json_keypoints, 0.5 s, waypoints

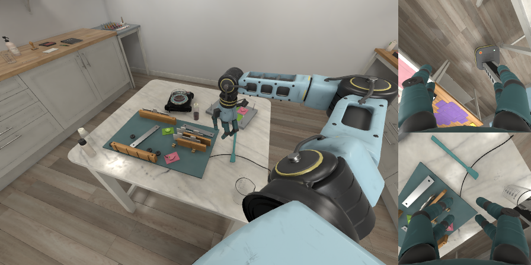R 383 -447 191, 0 0 -100, -96 29 0, 39, tips 19 -28 131, 19 28 131, -19 28 131, -19 -28 131. L 357 370 476, 0 0 -100, -19 -98 0, 112, tips 19 66 131, 19 -66 131, -19 -66 131, -19 66 131. Base. Head -43 46. Camera 111 -56 655, 51 -48 -71, -68 -73 0
{"right": {"points": [382.2, -447.3, 311.3, 411.0, -456.2, 191.4, 354.2, -438.7, 191.2], "thumb": [18.5, -27.7, 131.0], "index": [18.6, 27.9, 130.9], "middle": [-18.6, 27.9, 131.0], "ring": [-18.6, -28.0, 131.2]}, "left": {"points": [357.1, 369.9, 595.6, 344.8, 305.5, 475.5, 369.8, 434.8, 475.8], "thumb": [18.6, 66.1, 131.0], "index": [18.6, -66.1, 131.0], "middle": [-18.6, -66.1, 131.1], "ring": [-18.6, 66.1, 131.0]}, "base": [0.0, 0.0, 0.000], "head": [-0.750, 0.795]}

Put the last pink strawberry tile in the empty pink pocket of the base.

{"right": {"points": [502.7, -309.6, 301.6, 531.6, -318.7, 181.7, 474.4, -300.5, 181.5], "thumb": [18.5, -27.4, 131.0], "ring": [-18.6, -28.4, 131.2]}, "left": {"points": [358.3, 370.4, 595.2, 346.0, 305.9, 475.0, 371.0, 435.2, 475.3]}, "base": [-0.1, -0.1, 0.000]}
